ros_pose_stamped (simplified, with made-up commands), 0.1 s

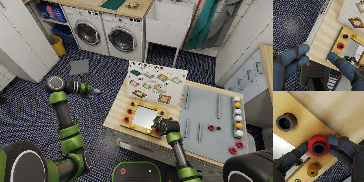R 379 -146 44, -2 -1 -100, -89 -46 2, 32, tips 0 -26 146, 12 23 147, -12 24 147. L 510 250 286, 28 -19 -94, 5 -98 21, 32, tips 0 25 146, 12 -24 147, -12 -24 146. Base. Head 0 57. Camera 102 1 967, 54 0 -84, 0 -100 0
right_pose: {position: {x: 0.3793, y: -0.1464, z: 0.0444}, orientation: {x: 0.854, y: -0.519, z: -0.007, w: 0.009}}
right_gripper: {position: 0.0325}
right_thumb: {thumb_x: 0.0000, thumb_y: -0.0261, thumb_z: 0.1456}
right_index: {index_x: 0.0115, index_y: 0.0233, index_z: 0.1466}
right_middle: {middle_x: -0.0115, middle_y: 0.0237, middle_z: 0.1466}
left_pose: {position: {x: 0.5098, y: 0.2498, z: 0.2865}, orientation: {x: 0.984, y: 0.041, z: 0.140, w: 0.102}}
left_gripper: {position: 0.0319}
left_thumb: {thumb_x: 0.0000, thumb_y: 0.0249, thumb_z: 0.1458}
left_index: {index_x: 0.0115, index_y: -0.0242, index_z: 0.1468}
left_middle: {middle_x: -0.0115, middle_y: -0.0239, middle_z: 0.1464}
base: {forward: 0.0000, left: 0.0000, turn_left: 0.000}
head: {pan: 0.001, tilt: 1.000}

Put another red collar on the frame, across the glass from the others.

right_pose: {position: {x: 0.3792, y: -0.1462, z: 0.0440}, orientation: {x: 0.854, y: -0.520, z: -0.007, w: 0.009}}
right_gripper: {position: 0.0173}
right_thumb: {thumb_x: 0.0000, thumb_y: -0.0231, thumb_z: 0.1451}
right_index: {index_x: 0.0115, index_y: 0.0220, index_z: 0.1462}
right_middle: {middle_x: -0.0115, middle_y: 0.0208, middle_z: 0.1458}
left_pose: {position: {x: 0.5097, y: 0.2497, z: 0.2865}, orientation: {x: 0.984, y: 0.041, z: 0.140, w: 0.102}}
left_gripper: {position: 0.0317}
left_thumb: {thumb_x: 0.0000, thumb_y: 0.0248, thumb_z: 0.1459}
left_index: {index_x: 0.0115, index_y: -0.0243, index_z: 0.1467}
left_middle: {middle_x: -0.0115, middle_y: -0.0243, middle_z: 0.1465}
